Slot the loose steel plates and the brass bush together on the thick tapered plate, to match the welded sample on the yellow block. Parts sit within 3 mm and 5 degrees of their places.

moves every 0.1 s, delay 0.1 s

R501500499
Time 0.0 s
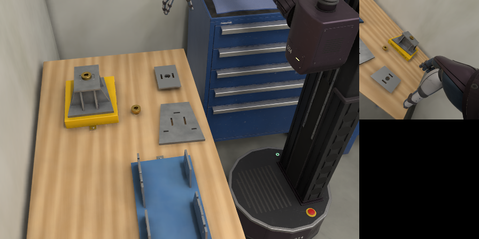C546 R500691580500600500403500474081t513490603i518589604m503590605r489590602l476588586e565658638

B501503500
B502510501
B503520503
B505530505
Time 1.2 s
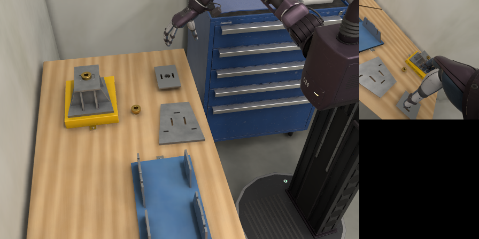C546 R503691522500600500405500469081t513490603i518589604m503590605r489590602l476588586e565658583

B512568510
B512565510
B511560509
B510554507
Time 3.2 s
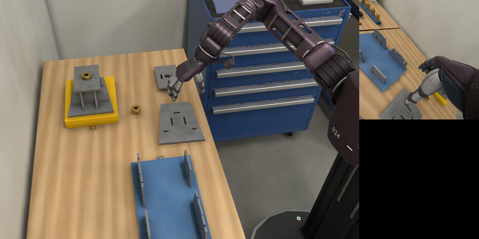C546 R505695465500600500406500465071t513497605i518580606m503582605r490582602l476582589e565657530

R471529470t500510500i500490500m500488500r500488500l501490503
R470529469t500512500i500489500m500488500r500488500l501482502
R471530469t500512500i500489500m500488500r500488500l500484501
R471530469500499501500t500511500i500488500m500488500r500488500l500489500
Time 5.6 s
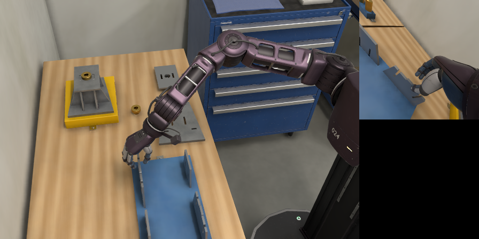C546 R471730430500600500408500462022t513522604i518557605m503557605r490558602l477559592e537668487

R501522499
R501518499i500495500m500494500r500494500l500495500
R502513499t500504500i500495500m500494500r500494500l500494500
R502509499500500500500t500504500i500495500m500494500r500494500l500494500
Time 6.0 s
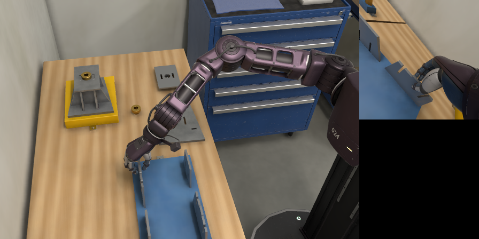C546 R471739430500600500408500462013t513527604i518552605m503552605r490552602l477554592e537672486

Rt500504500i500495500m500494500r500494500l500494500
Rt500504500i500494500m500494500r500494500l500494500
R501499500t500501499i500498499m500499499r500495500l500494500
Rt501512496i499494497m500498498
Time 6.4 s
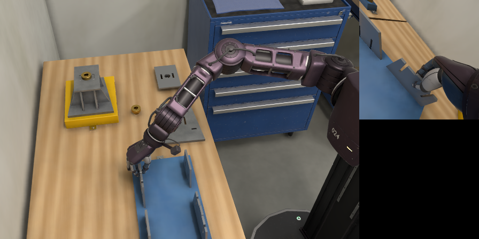C546 R471741430500600500408500462004t513530605i518547606m503545606r489544603l476546592e536674485

Rt502524489i499489494m500496496
Rt503529485i499484493m501493496
Rt503527486i499484493r501495497
Ri499483492m501492496r501493497
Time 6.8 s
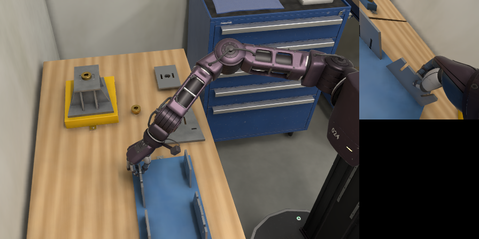C546 R471741430500600500408500462000t514533604i517547605m503545605r489542603l476542592e536674485

R502495499r501494497
R502490499
R501483499t501527486r501496498e500489499
R502480499
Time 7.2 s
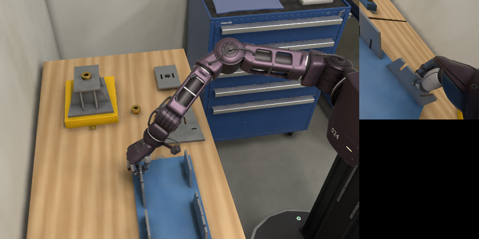C546 R471740430500600500408500462000t515532604i521546605m504544604r489540602l476542592e537673486

R502483499
R502491499
Rt500527486m499494497
hold
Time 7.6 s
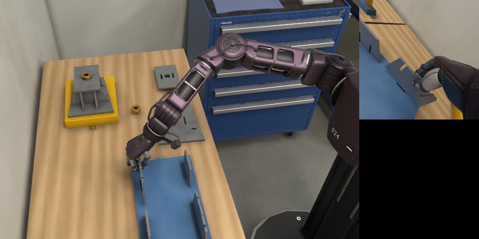C546 R471735430500600500408500462000t515532604i521546605m504544604r489541602l476542592e537670486

hold
hold
hold
R503497500
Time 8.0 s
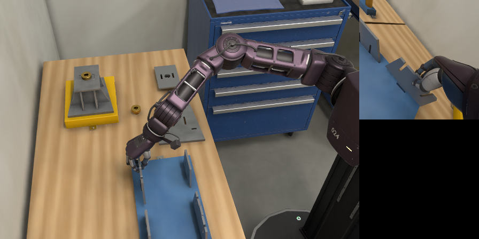C546 R471735430500600500408500462000t515532604i521546605m503543604r489541602l476542592e537670486

hold
Ri496483491r501495497
hold
hold
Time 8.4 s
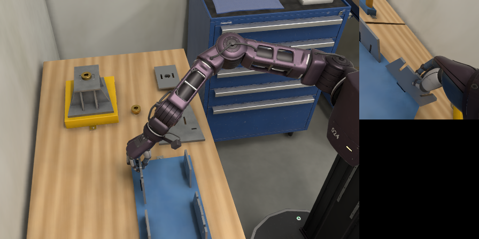C546 R471735430500600500408500462000t515532604i519546605m502543604r489540602l476542592e537670486

R505497510500500501500
R510498521500500503500t499526486r501498499e506500527
R515498534499501505500e512504544
R519498543498501507500e517505552
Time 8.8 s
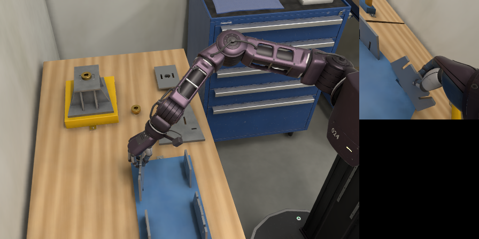C546 R473735434498600500408498462000t515533604i515548605m502543604r490538601l476542592e538669491

R521498549498501509500e523504555
R523497551498501509500
R523498551498501509500
R523499552498501510500t498525487i501481491r500499500
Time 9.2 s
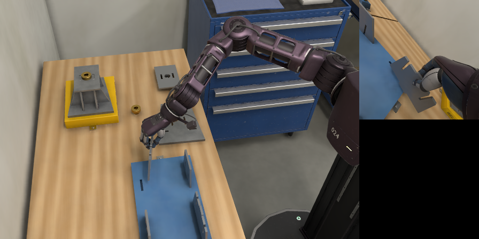C546 R480735454486599497408486464000t515534604i515548605m502543604r490538601l476542592e547672514

R523500553498501510500
R522499552498501509500
R522498553499500506500
R521499551500500503500
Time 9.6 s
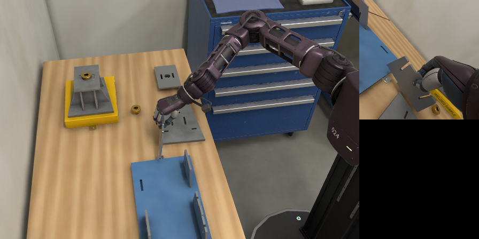C546 R489735479471596494411471466000t514533604i517547605m502543605r489540602l476542592e570680538

R519500547500500502500
R517502541t497525486
R512504530
R508507519
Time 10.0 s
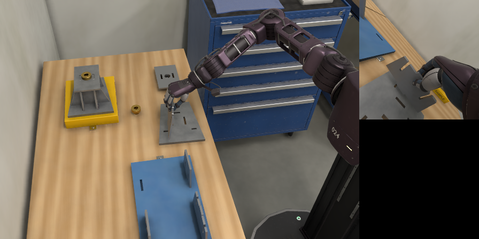C546 R496737499469595494411469466000t514533603i517547605m502544605r489540602l476542592e585684546

R504504508
R502501501
hold
hold
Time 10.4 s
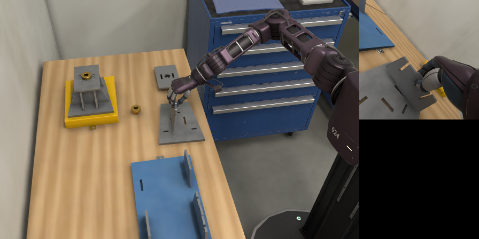C546 R497739502469595494411469466000t514533603i517547605m502544605r489540602l476542592e586684546

R501498499t497525487r501496498
hold
R502499499502499503500
R503501498505495509500
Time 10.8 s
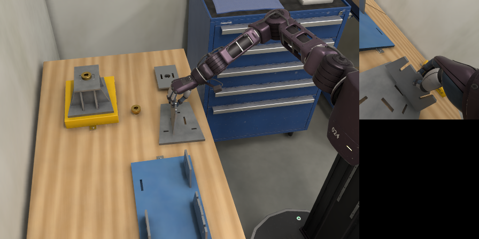C546 R497739502469595494411469466000t513533603i517547605m502544605r489540602l476542592e586684546

R504502497506494510500
R503501497503496506500
hold
hold
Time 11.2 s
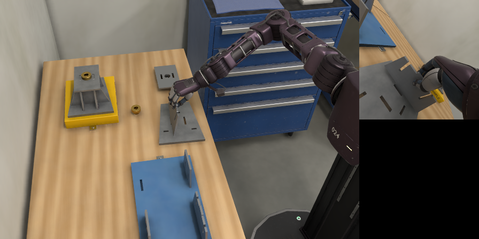C546 R498740502460591497417462459000t513533603i517547605m502544605r489540602l476542592e588685547

hold
hold
hold
R500498498t496525487i499480490
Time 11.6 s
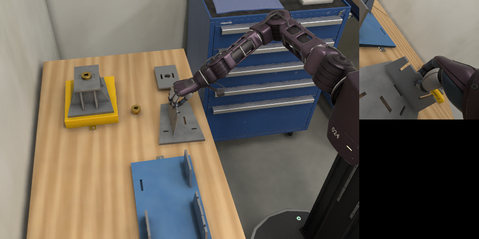C546 R498740502460591497417462459000t513533603i517547605m502544605r489540602l476542592e587685547

hold
hold
hold
R503497499500504499500i498482491r502494497
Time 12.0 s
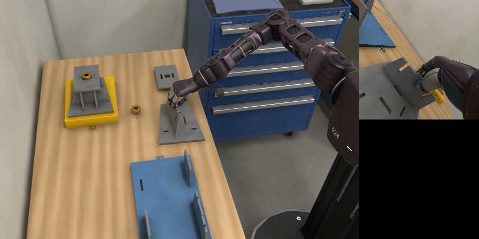C546 R497740502460591497417462458000t513533604i518546605m502544605r489541603l476542592e587685547

R504496499500507499500
R503497499500505499500
R502499499
R502501499
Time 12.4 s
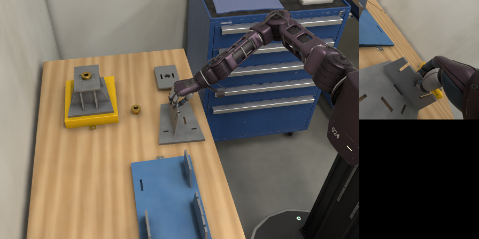C546 R498740502461592499414463464000t513533604i517547605m502544605r490541603l476542592e587685547

hold
R503499499
R505499499500501500500
R506499499500504500500
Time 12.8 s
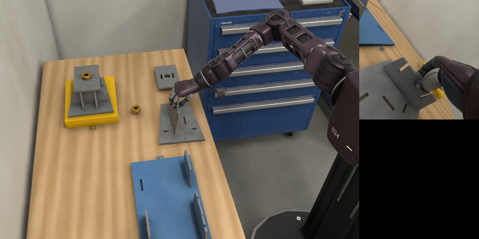C546 R499740502461592499414463464000t513533604i517547605m502544605r490541603l476542592e587685547

R505499498500506500500e499497501
R503498499501498499500e499495500
R501499500501490498500
R498497500500496497500
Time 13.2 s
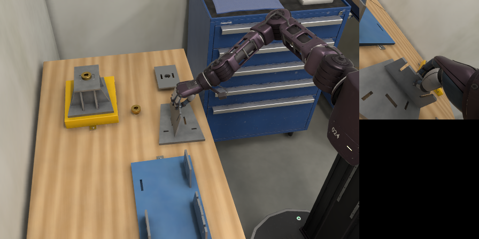C546 R500741502462593500414465464000t513533604i517546605m502544605r490541602l476542592e588684547

R497497498500507496500
R494498497501506494500
R492499498502499492500
R490499499502497491500
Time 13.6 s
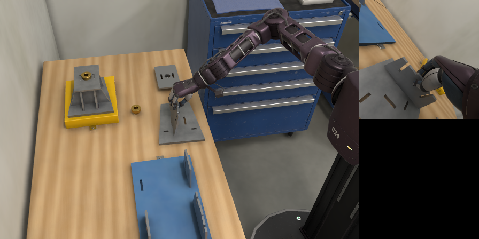C546 R498741502469595501410472466000t513532604i517546605m502544605r490541603l476542592e585683546

R490499498501498491500
R494500497501499494500
R498501498501500497500
R500500499
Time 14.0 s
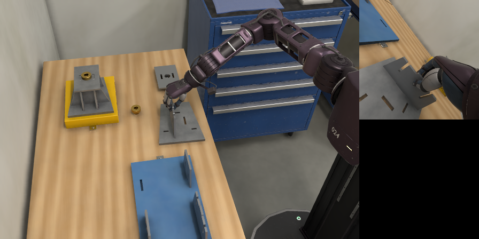C546 R495742501480598502409483463000t513533604i517546605m502544605r490541603l476542592e579682543

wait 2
R501500499500500500500t498513495i500490496m501497499r500497498
R501501499t500499500i500499500m500499500r500499500
Rt500498500i500502500m500502500r500502500l500502500
Rt500496500i500504500m499504500r500504500l500505500
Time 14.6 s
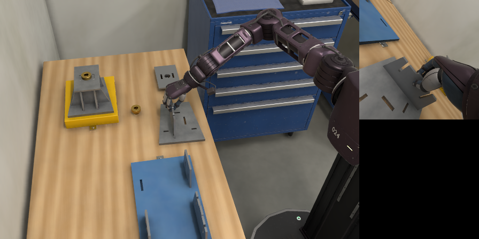C546 R495742501481598502409483463002t513532604i518547605m502544605r490542603l476542592e578682543

Rt499492500i500509500m500510500r500516501l500514500
R501498499t499498500i500502500m500505500r500508500l500507500
R501487497t500495500i500505500m501508500r500507499l500507500
R502475493r500504499l501506500
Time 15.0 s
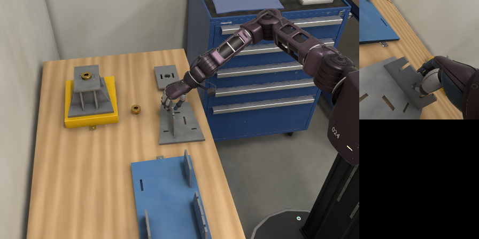C546 R495742501481598502409483463015t512525604i518554606m502552605r490553603l476553592e578682543

R505473478m501504500
R508478461500500499500r500503500
R509487450500500498500
R509493447500500497500
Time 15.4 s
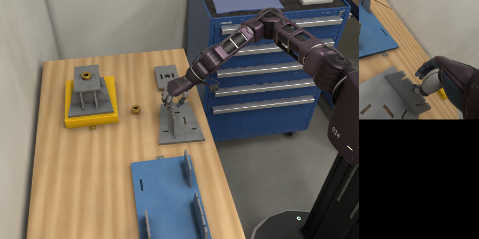C546 R497733493481598502408483463021t513523604i518556605m503557605r490557602l477558592e577681543

R510497445499499497500
R510498445499499497500
R510498446500500497500e468494475
R510498446500500497500e467492471
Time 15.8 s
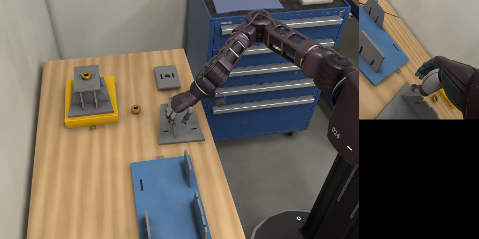C546 R501731471485599502408487463022t513523604i518557605m503557605r490557602l477558592e565680535

R510498446499500497500e468492468
R511498446499499497500
R511497446500499497500
R511498446500499496500
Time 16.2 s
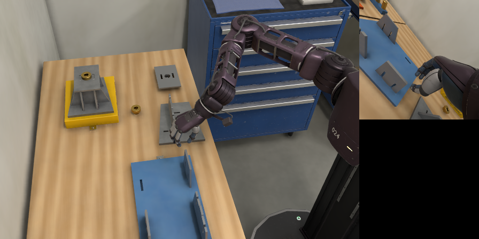C546 R505730449489599501408490463022t513523604i518557605m503557605r490557602l477558592e551677521

R511498446499500496500
R510498446499500497500e478496452
R510498446500500498500e481494450
R511498446500499498500e486489451
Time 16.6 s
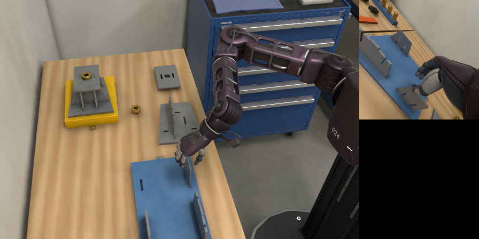C546 R510730423495600501407496463022t513523604i518557605m503557605r490557602l477558592e539675496

R512498446499499497500e490487450
R511498448499500497500e494486449
R509501455499500498500e497489455
R508505466e499497466
